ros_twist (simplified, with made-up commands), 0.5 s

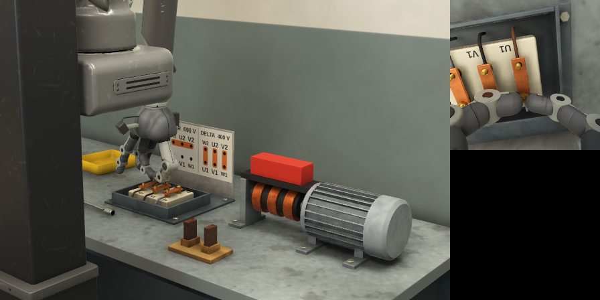R 482 292 53, 1 3 -100, 20 98 3, 2, tips 0 -15 158, 30 107 170, 0 11 161, -30 108 170. Base. Camera -714 -910 573, 74 62 -26, 64 -77 1

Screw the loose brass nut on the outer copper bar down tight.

twist: {linear: {x: 0.002, y: 0.001, z: 0.000}, angular: {x: 0.00, y: 0.00, z: 0.02}}
gripper: {position: 0.008}
thumb: {thumb_x: 0.000, thumb_y: -0.017, thumb_z: 0.007}
index: {index_x: 0.000, index_y: 0.012, index_z: -0.008}
middle: {middle_x: 0.000, middle_y: 0.026, middle_z: 0.011}
ring: {ring_x: 0.000, ring_y: 0.000, ring_z: 0.000}
cmd_vel: {linear: {x: 0.000, y: 0.000}, angular: {z: 0.000}}
